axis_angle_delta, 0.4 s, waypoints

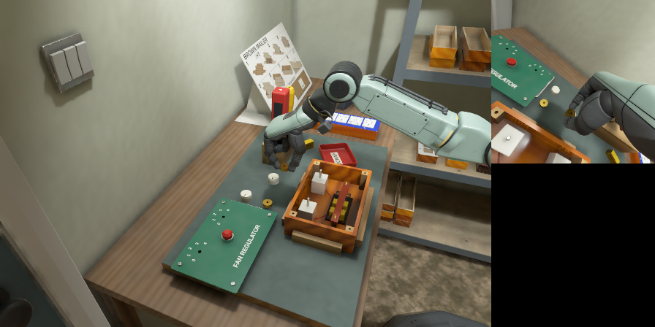R 342 508 123, -1 -1 -100, 48 88 -1, 9, tips 19 35 149, 21 72 149, 9 54 76, -14 52 67. Base. Camera -342 648 649, 80 -5 -60, -10 -99 -6

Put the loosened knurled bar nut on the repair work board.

position: 1.0 2.3 -6.8; rotation: 0.32 -0.28 -0.91 0.7; gripper: 0.0; thumb: 0.2 1.3 -0.3; index: 0.2 -1.1 -0.4; middle: 0.0 -0.1 0.1; ring: 0.0 0.0 0.0
base: 0.0 0.0 0.0
